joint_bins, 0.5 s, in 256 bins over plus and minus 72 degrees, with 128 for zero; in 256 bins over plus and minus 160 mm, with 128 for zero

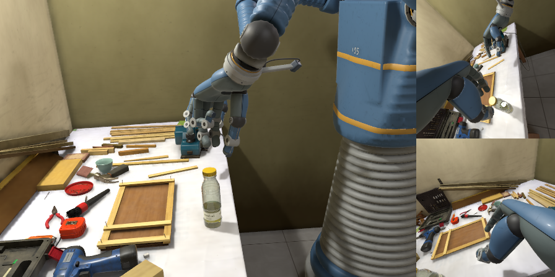R joints 107 3 46 100 31 52 4, 753 129 203, 32 64 -70, 85 -52 -7, 41, tips 26 26 198, 27 116 200, 11 70 120, -18 64 106. L joints 128 8 -27 87 -107 58 40, 730 442 264, 17 5 -98, -44 90 -2, 51, tips 27 -36 198, 41 -113 200, 11 -113 200, -18 -65 107. Torso joints 324. Camera 848 1406 632, -9 -94 -34, -99 12 -7

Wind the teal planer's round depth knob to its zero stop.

143 125 117 122 183 124 79 42 128 135 128 128 127 128 128 129 128 127 128 128 135 132 127 137 126 128 105 84 128 128 128 128 128 128 128 128 128 128 128 128 129
